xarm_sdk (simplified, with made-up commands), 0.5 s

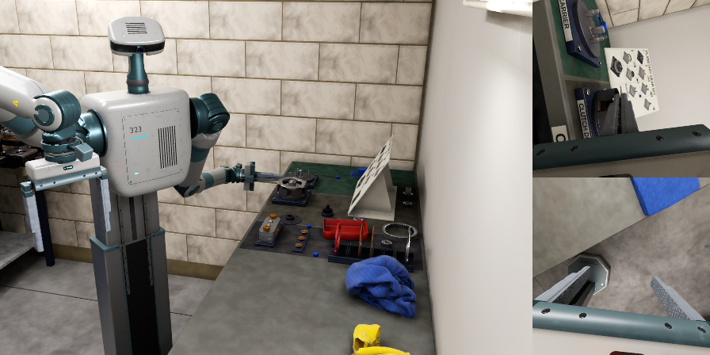R 465 -381 415, 0 0 -100, 0 -100 0, 128. L -177 791 87, 64 77 -5, 7 1 100, 3. Base. Camera 1428 -695 880, -71 62 -34, 66 75 1
right.set_servo_cartesian([465.1, -381.0, 414.9, -179.9, 0.1, 0.0])
right.set_gripper_position(850)
left.set_servo_cartesian([-177.5, 791.0, 86.8, 93.0, -2.9, 139.9])
left.set_gripper_position(17)
base.move(0.0, 0.0, 0.0)

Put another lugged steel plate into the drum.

right.set_servo_cartesian([465.2, -381.0, 414.9, -179.9, 0.2, 0.0])
left.set_servo_cartesian([-176.9, 790.7, 61.9, 93.7, -3.9, 140.0])
left.set_gripper_position(2)
